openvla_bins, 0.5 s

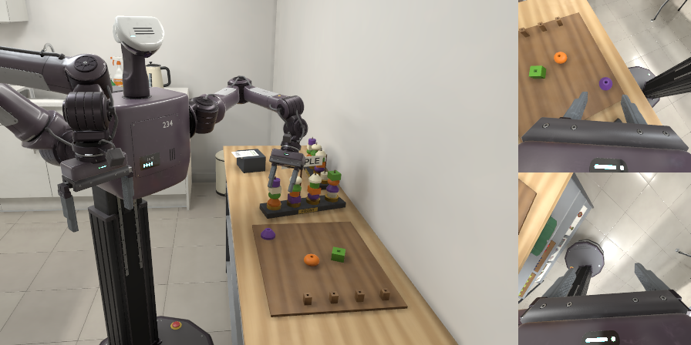R -314 82 775, -3 92 39, -62 28 -73, 110. L 71 46 1298, -26 95 -17, -91 -19 36, 62. Base. Camera 702, 3 -92 -38

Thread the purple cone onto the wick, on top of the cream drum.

128 128 128 128 128 128 255 104 178 108 125 191 154 144 128 128 128
